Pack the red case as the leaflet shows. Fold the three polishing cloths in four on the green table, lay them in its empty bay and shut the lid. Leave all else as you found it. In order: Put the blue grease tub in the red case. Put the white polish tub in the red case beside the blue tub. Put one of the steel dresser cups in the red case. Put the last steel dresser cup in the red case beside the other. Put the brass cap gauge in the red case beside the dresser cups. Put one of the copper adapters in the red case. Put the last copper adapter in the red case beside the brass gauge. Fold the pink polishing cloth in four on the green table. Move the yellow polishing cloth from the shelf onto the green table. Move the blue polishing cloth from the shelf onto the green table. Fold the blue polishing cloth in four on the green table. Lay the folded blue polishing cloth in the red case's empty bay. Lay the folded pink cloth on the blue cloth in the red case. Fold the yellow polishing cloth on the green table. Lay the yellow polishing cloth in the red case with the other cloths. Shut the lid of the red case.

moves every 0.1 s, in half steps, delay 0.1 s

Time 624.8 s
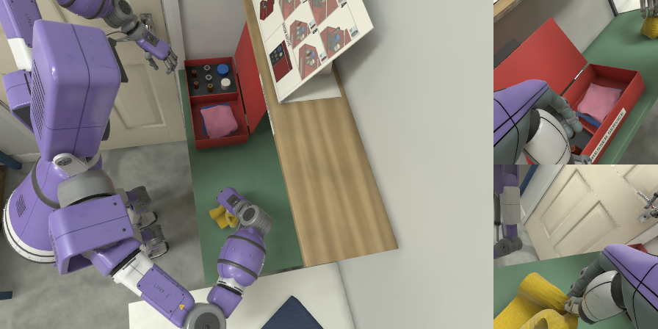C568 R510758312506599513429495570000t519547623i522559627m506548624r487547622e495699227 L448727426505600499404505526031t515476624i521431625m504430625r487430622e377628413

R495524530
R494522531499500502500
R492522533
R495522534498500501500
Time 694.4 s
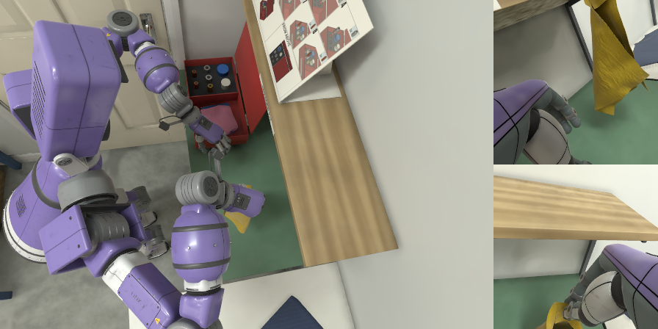C568 R523695303515594531591499459000t517540625i521552626m503548626r487547621e492666225 L496734349514595473407522529046t515484625i521423625m504423625r487422622e424694433

R502500491499524502500 L497498490496488507500
R502502491498524501500 L499498490495488505500
R502502491498524501500 L499500490495488505500
R502500491499524502500 L499498490495490505500
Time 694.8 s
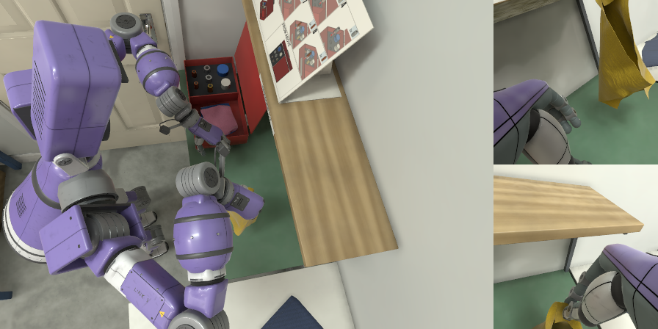C568 R523695301519594527583500444000t517540625i521552626m503548626r487547621e495664229 L495733347512595470404519520046t515484625i521423625m504423625r487422622e427695431

R500498492499524502500 L497498490495490505500
R502500491498524501500e507484519 L497500490495488505500
R502500491498524501500e505480517 L499500490495488505500
R502500491498524501500e500472515 L499498490496488507500
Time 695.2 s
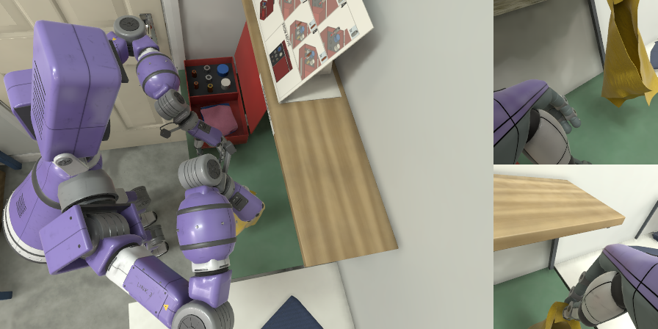C568 R523695298523595522570500428000t517540625i521552626m503548626r487547621e496661232 L495733345511594467402514510046t515484625i521423625m504423625r487422622e429696430

R502500491499526502500e496466516 L499498490496488507500
R502500491499526502500e496468516 L497500490495488505500
R502500493498524501500e496470516 L497500490497488505500
R502500493498524501500e496470517 L497498490497488505500
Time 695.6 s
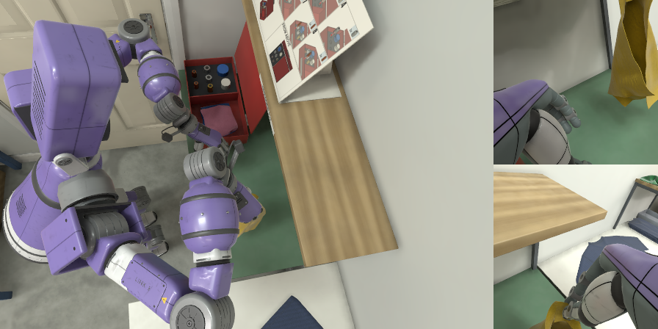C568 R524695296525595518557500418000t517540625i521552626m503548626r487547621e496654236 L494733343509593465401510501046t515484625i521423625m504423625r487422622e433696428

R502500491499524502500e495472514 L500498492495490505500
R500498492499522502500e495476512 L500498492495490505500
R501500496500516500500e496484509 L498500494497492505500
R501500498500510500500 L498500494499494502500
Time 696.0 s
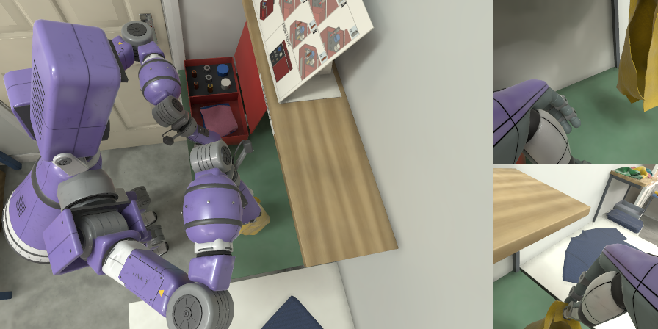C568 R524695295527596512542500409000t517540625i521552626m503548626r487547621e495649239 L494733341508593463400506493046t515484625i521423625m504423625r487422622e435697426

hold
hold
hold
hold
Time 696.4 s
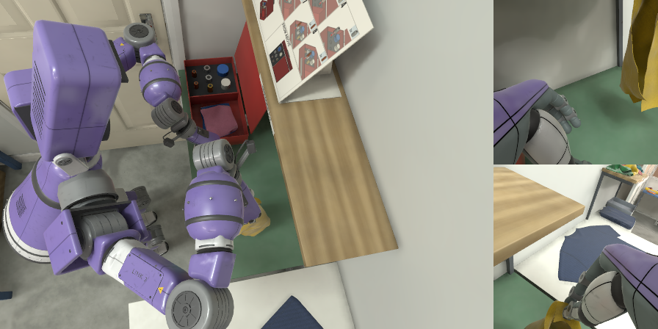C568 R524695294527596512540500408000t517540625i521552626m503548626r487547621e495649239 L494732340508593463401506492046t515484625i521423625m504423625r487422622e436697426

hold
hold
hold
hold
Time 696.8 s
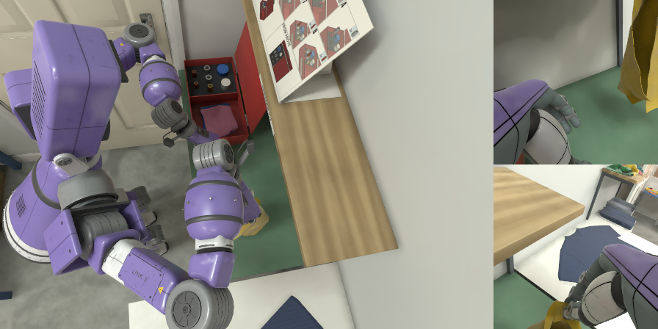C568 R524695294527596512540500408000t517540625i521552626m503548626r487547621e495649239 L494732340508593463401506492046t515484625i521423625m504423625r487422622e436697426

hold
hold
hold
hold
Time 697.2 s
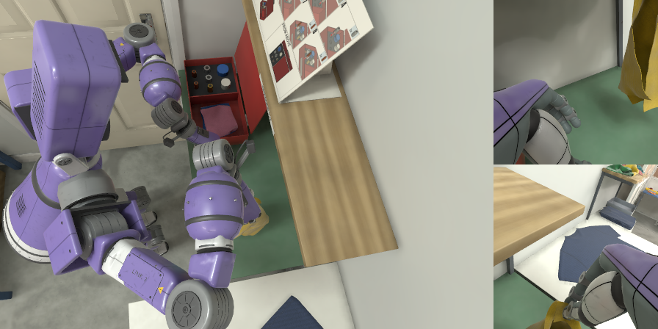C568 R524695294527596512540500408000t517540625i521552626m503548626r487547621e495649239 L494732340508593463401506492046t515484625i521423625m504423625r487422622e436697426

hold
hold
hold
hold
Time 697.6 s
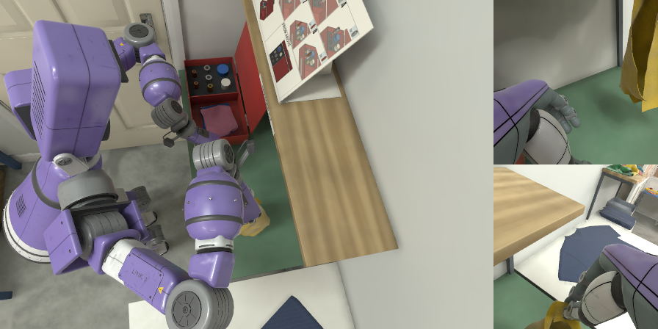C568 R524695294527596512540500408000t517540625i521552626m503548626r487547621e495649239 L494732340508593463401506492046t515484625i521423625m504423625r487422622e436697426

hold
hold
hold
hold
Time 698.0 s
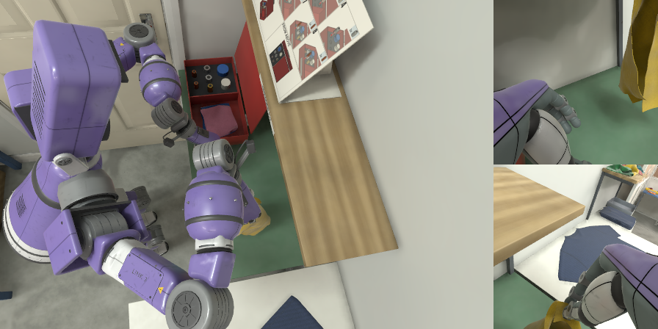C568 R524695294527596512540500408000t517540625i521552626m503548626r487547621e495649239 L494732340508593463401506492046t515484625i521423625m504423625r487422622e436697426

hold
hold
hold
hold
